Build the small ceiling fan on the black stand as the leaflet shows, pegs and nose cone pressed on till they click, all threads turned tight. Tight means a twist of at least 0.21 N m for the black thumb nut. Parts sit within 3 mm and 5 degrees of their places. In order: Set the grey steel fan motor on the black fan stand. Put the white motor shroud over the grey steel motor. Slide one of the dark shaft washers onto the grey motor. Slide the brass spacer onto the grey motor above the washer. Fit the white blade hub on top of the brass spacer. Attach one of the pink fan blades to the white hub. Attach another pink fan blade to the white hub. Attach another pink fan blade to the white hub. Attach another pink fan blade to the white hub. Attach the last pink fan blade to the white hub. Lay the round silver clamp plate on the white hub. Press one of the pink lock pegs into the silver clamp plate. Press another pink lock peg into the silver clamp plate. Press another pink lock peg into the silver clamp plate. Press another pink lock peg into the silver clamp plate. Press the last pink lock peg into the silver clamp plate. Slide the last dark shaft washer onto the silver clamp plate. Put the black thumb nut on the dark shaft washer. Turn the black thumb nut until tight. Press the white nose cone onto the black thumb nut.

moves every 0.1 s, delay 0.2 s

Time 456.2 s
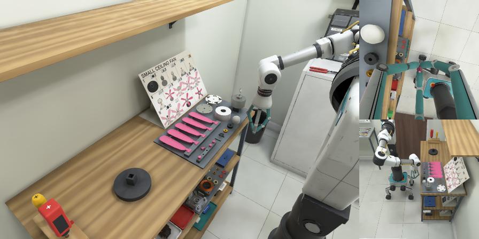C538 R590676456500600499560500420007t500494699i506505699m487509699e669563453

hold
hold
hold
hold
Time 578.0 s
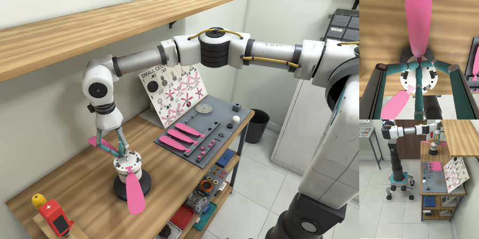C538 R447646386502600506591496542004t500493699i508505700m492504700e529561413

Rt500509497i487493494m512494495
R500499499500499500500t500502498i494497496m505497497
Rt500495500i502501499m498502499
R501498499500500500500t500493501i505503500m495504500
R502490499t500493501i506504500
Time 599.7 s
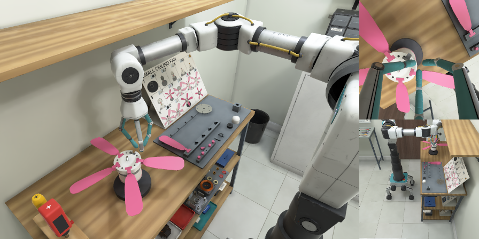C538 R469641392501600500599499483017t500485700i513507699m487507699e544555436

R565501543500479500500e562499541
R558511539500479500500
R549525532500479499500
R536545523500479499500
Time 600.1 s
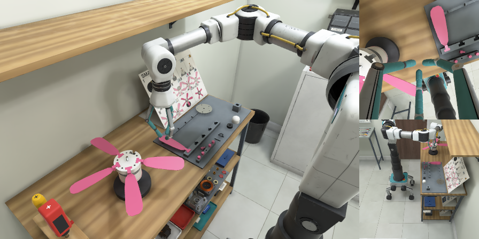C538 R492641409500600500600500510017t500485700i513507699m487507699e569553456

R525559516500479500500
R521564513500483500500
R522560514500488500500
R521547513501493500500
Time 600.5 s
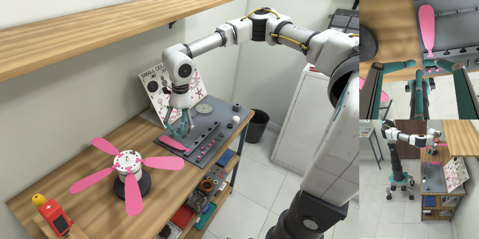C538 R503652416500600500596500530017t500485700i513507699m487507699e576558460

R519534512
R512520507
hold
hold
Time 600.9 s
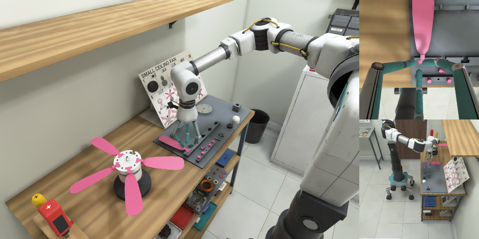C538 R509669421500600500592500540017t500485700i513507699m487507699e581566462

R501500499500500500500
hold
hold
R500504498e501507501
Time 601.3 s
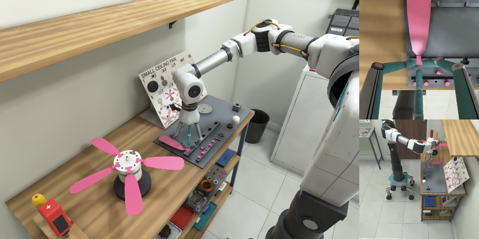C538 R511672422500600500592500540017t500485700i513507699m487507699e583567462

R500509498500501500500
R500514499
R499514499
R500511499
hold
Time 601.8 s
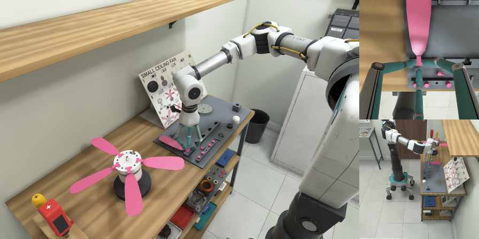C538 R511674422500600500592500540017t500485700i513507699m487507699e583570462

hold
hold
hold
Rt500506500i496498500m504498500
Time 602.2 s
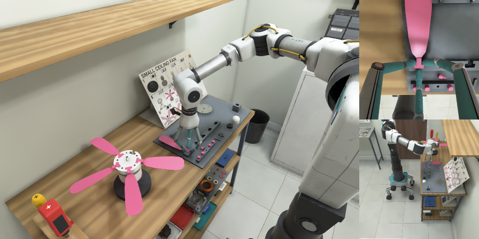C538 R510677422500600500592500539017t500485700i513507699m487507699e582571462

hold
Rt500506500i496498500m504498500
Rt500506500i496498500m504497500
Rt500502499i499499499m501499499
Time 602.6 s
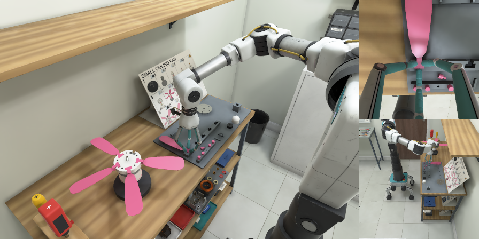C538 R510677422500600500592500539009t500490700i510506700m490506700e582571462

Rt500507497i492495497m509495497
Rt500510496i488493495m512493495
Rt500510497i487492496m512493496
Rt500511496i486491494m514492494
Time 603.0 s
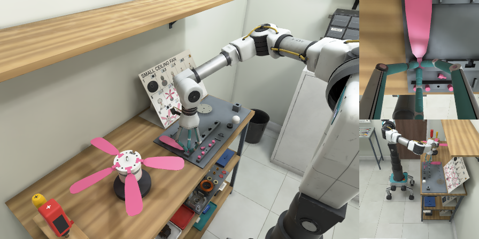C538 R510677422500600500592500539005t500493699i509505699m492505699e582571462

Rt500512496i485491494m515491494
Rt500513495i483490493m516490493
Rt500514494i482489492m518490492
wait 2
R500496498
R500491498
R500485498
R500479499
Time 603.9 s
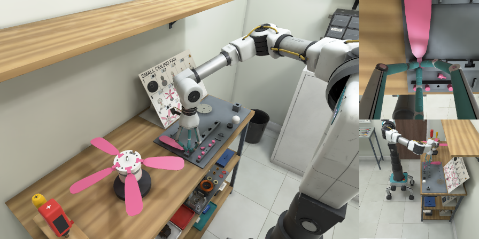C538 R511677422500600500592500539004t500493699i508506700m492505699e582571462

R500468499
R500456499
R500441498
R500429498
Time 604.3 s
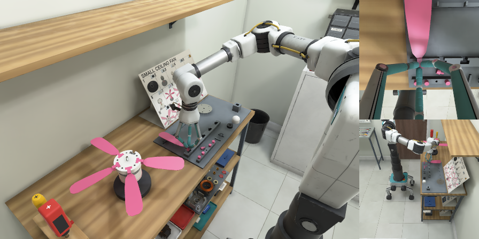C538 R510670422500600500592500539004t500493699i508506700m492505699e583568463

R499424497500501500500
R494425495500505500500
R479442486500515500500e484472493
R461462476500527499500e461478484
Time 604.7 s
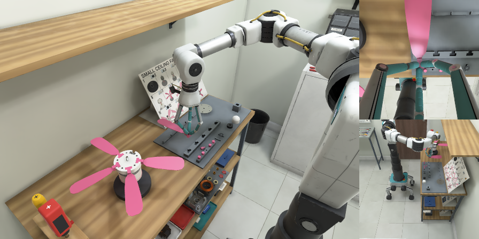C538 R510646422500600500593500538004t500493699i508506700m492505699e586557464

R445481465500538499500
R435492459500544500500
R431496457500548500500
R431498456500549501500
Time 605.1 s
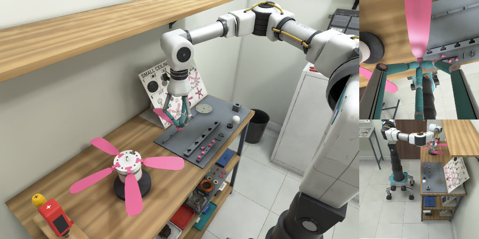C538 R498637415501600500599500510004t500493699i508506700m492505699e577552460

R431499456500550501500
R432500457501549501500
R436502460501545501500
R444505464501540501500
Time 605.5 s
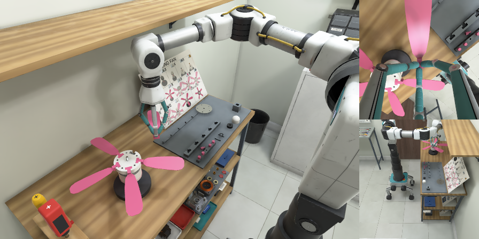C538 R476636401500600499591499458004t500493699i508506700m492505699e555552446

R461512474500528501500
R478516485500517502500
R492514494
R498508498
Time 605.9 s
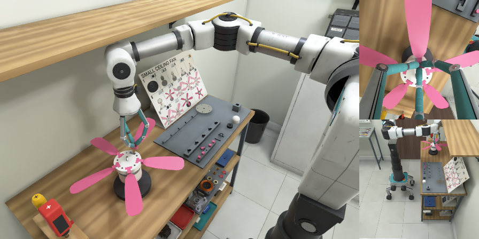C538 R459640390500600500565500424004t500493699i508506700m492505699e538555429

hold
hold
hold
hold
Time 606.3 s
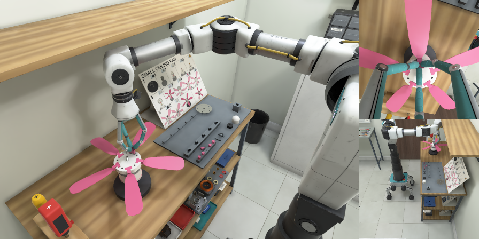C538 R458642390499600500564501423004t500493699i508506700m492505699e538556429

R499500498501499497500
R499500497501499495500
R499502497
R499502497501500497500
R500503499
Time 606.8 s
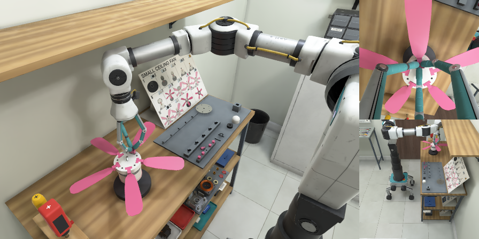C538 R458642390502600500564499423004t500493699i508506700m492505699e537557427

R500504499
R500505499
R500506499
R501506499
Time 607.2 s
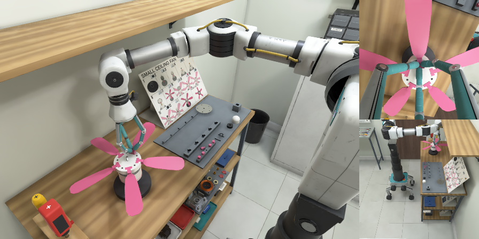C538 R458643390504600501564498423004t500493699i508506700m492505699e536558426

R501507499
R501506498
hold
hold
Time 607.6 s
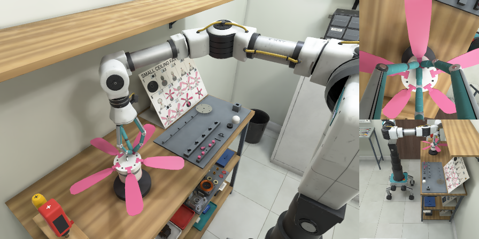C538 R458646390504600501564498423004t500493699i508506700m492505699e536559425

hold
hold
R500499499500499500500t500514495m517490493
Rt500507497i489493495m511494495
Rt500497500i499499499m501499499
